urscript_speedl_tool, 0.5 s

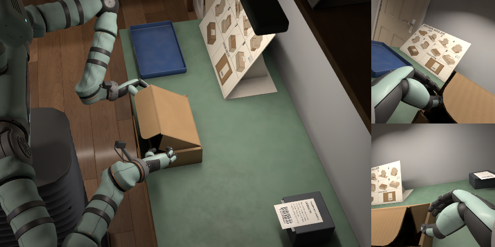R -82 1163 919, 2 52 85, 100 -1 -2, 27, tips 13 20 104, 18 59 105, 4 59 105. L -121 1201 1174, 86 31 -41, -43 0 -90, 6, tips 14 -28 105, 18 -46 106, 3 -48 104. Base. Camera 2095, -1 75 66, 100 1 0

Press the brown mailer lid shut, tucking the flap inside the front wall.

speedl(in_tool([0.087, 0.027, -0.033, 0.26, -0.45, -0.36]), a=5) # right
rq_move(147) # right
set_thumb([0.000, -0.004, 0.000]) # right
set_index([0.000, 0.004, 0.000]) # right
set_middle([0.000, 0.004, 0.000]) # right
speedl(in_tool([0.000, 0.000, 0.000, 0.00, 0.00, 0.00]), a=5) # left
rq_move(255) # left
set_thumb([0.000, -0.002, -0.001]) # left
set_index([0.000, 0.000, 0.000]) # left
set_middle([0.000, 0.000, 0.000]) # left
set_base([0.000, 0.000, 0.000])
